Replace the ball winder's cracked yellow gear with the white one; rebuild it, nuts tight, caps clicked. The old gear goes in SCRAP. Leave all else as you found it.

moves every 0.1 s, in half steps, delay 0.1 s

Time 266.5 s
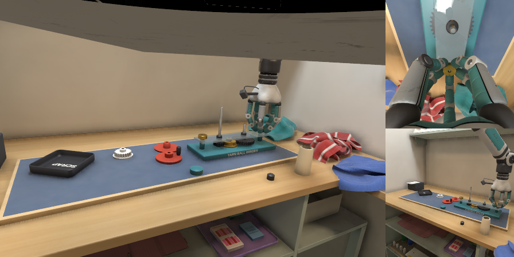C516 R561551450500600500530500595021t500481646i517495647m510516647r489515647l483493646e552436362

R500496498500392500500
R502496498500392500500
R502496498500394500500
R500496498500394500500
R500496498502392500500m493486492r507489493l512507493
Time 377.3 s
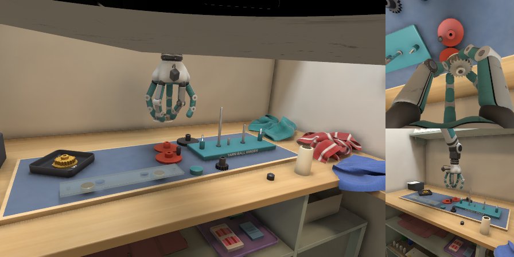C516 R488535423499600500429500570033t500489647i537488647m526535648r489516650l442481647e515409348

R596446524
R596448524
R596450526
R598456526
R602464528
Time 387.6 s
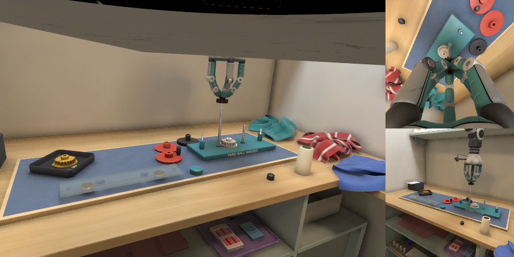C516 R523521430500600499484501599012t500487646i513496646m508511646r491511646l487496646e534399346

hold
hold
hold
R502502500
R504508500
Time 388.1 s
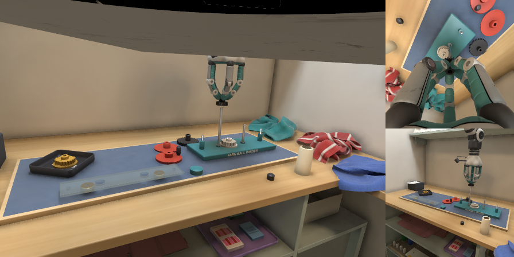C516 R523522430500600500484500599012t500487646i514496646m508511646r491511646l487496646e534400347

R504512498
R502514496
R502510496
hold
hold
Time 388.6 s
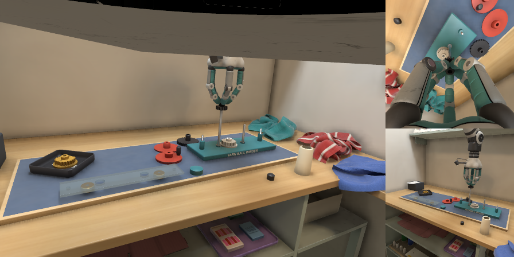C516 R523525430500600500484500599012t500487646i514496646m508511646r491511646l487496646e534401348

hold
R502510498
R502526498t500510494r511490492l515502492
R502552498
R500572498
R500586498
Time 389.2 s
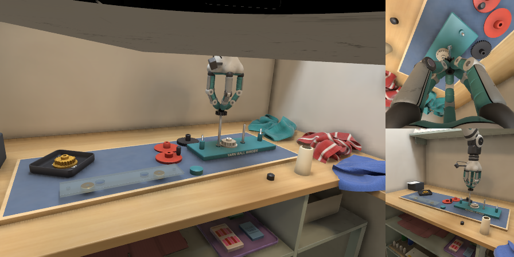C516 R523531430500600500484500599012t500487646i514496646m509511646r491512646l487496646e533405350

R502586498
R502572498
R502552498
R502530498
R502516498
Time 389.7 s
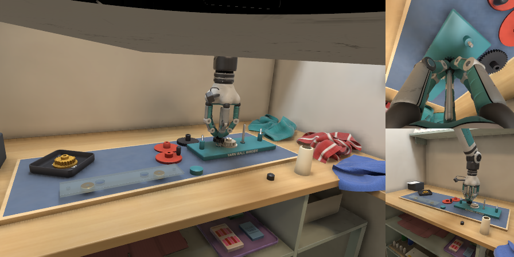C516 R523551430500600500484500599012t500487646i514496646m509511646r491512646l487495646e533418357

hold
hold
R502500498500498500500t500507496i489504494m493491494r508492494l511502494
Rt500502499i496502498m498497498r503497498l504501498
R502500498500498500500t500499500i501500500m500501500r500501500l499500500
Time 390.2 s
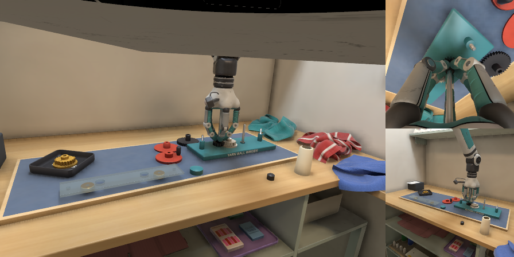C516 R523553430500600500483500599012t500487646i514496646m509511646r491512646l487495646e532419357

Rr500501500
Rt500499500m500501500r500501500
Ri501500500m501501500r500501500l499499500
Rt500497500i503499500m502502500r499502500l497499500
Rt500493500i507498500m504505500r496506500l493497500
Rt500493500l494498500
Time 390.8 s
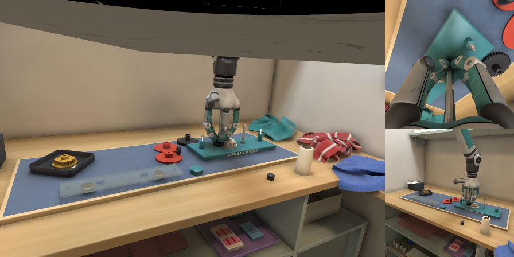C516 R523554430500600500482500598017t500484646i516495647m510514647r490514647l484495647e532419357

Rr497503500
R502496498t500499500i501499500m501501500r499501500l499500500
R502484498t500497500i503499500m502503500r498503500l496499500
R502464498t500493500i506498500m504506500r496505500l493498500
R502432498t500490500i509497500m506508500r495508500l491497500
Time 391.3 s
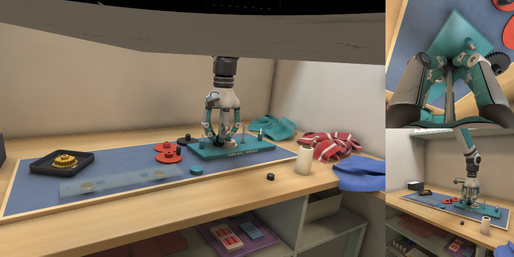C516 R523553430500600500482500598030t500477646i522493647m514518647r486519647l478493647e532419357

R502408498t500489500i511497500m507509500r494509500l490497500
R502394498t500489500i511496500m507509500r493509500l489497500
R502394498
R496408504r497504500
R487430509m501502500l498499500
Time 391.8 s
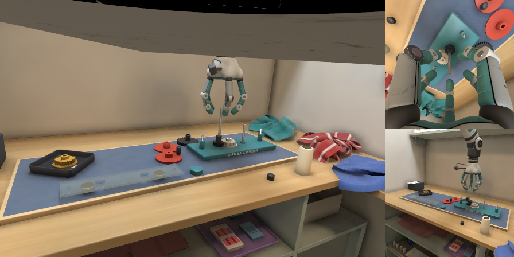C516 R523529430500600500482500598060t500461646i536488646m522530647r478530646l464489647e533404350

R465470524i501500500
R446506537
R437542544500502500500
R437560546
R443572542
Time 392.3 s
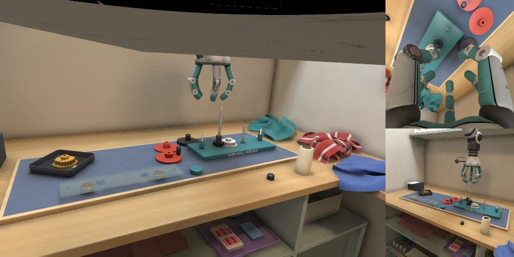C516 R512525437501600500483500599064t500460646i538488647m523532647r477532647l462488647e528409352

R448570535
R462554526502502502500
R477534515
R490514507
hold
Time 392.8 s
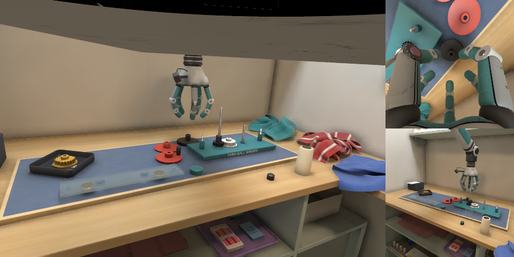C516 R500541446500600500484500599064t500460646i538488647m523532647r477532647l462488647e522430359

R502498498
hold
R502500498t500501500i498501500m499499500r501499500l502501500
R502514498t500505500i495502500m497496500r503496500l505502500
R502532498t500508500i492503500m495493500r505493500l508503500
